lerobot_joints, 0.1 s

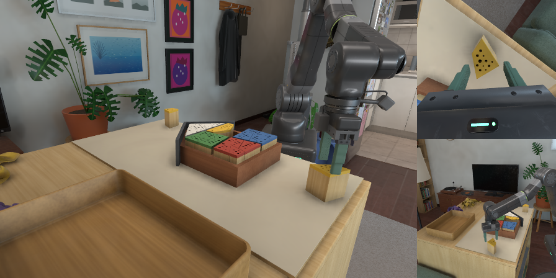R joints -20 41 69 0 69 -88, 614 136 104, 0 0 -100, 95 31 0, 66. Torso joints 433. Base. Camera 1226 74 354, -87 -34 -35, -37 93 2
{"j1.pos": -20.3, "j2.pos": 41.0, "j3.pos": 69.3, "j4.pos": 0.1, "j5.pos": 69.4, "j6.pos": -87.9, "grip.pos": 60, "t1.pos": 432.5, "forward.pos": 0.0, "left.pos": 0.0, "turn_left.pos": 0.0}

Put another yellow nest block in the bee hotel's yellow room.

{"j1.pos": -20.3, "j2.pos": 41.3, "j3.pos": 69.5, "j4.pos": 0.1, "j5.pos": 68.9, "j6.pos": -87.9, "grip.pos": 60, "t1.pos": 432.5, "forward.pos": 0.1, "left.pos": 0.0, "turn_left.pos": 0.0}
